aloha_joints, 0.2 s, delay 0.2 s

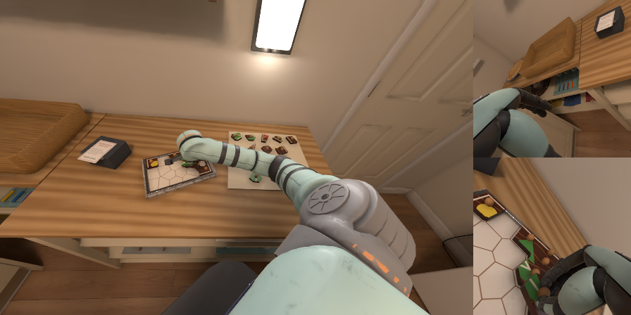R joints 40 42 -32 108 57 -114 104, 535 -233 76, 0 0 -100, 92 -40 1, 7, tips 12 29 104, 20 49 105, 5 47 105. L joints -51 93 72 125 111 -77 52, 375 418 302, 0 0 -100, -100 0 0, 81, tips 13 10 103, 18 -89 104, 3 -90 105. Torso joints 234. Base. Head -42 42. Camera 125 -55 578, 46 -50 -73, -67 -74 9
[-0.888, 1.622, 1.263, 2.179, 1.934, -1.336, 0.902, 1.00, 0.013, 0.010, 0.103, 0.018, -0.089, 0.104, 0.003, -0.090, 0.105, 0.700, 0.732, -0.566, 1.877, 0.989, -1.985, 1.819, 0.09, 0.012, 0.029, 0.104, 0.020, 0.049, 0.105, 0.005, 0.047, 0.105, 0.234, 0.000, 0.000, 0.000, -0.737, 0.727]

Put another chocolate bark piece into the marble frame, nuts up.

[-0.888, 1.621, 1.262, 2.179, 1.934, -1.336, 0.901, 1.00, 0.013, 0.010, 0.103, 0.018, -0.089, 0.104, 0.003, -0.090, 0.105, 0.690, 0.712, -0.576, 1.874, 0.976, -2.006, 1.855, 0.00, 0.011, 0.034, 0.103, 0.020, 0.046, 0.104, 0.005, 0.042, 0.103, 0.234, 0.000, 0.000, 0.001, -0.736, 0.727]
